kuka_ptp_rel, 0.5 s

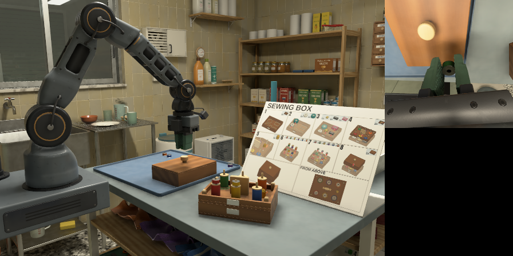R joints 12 22 111 0 47 -25, 471 -86 132, 0 0 -100, 24 -97 0, 19. Torso joints 540. Base. Camera -229 -947 381, 64 75 -17, 76 -65 -2

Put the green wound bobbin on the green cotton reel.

PTP_REL {A1 15.00, A2 3.86, A3 -6.05, A4 0.06, A5 1.71, A6 -14.60}
GRIP(15.8)
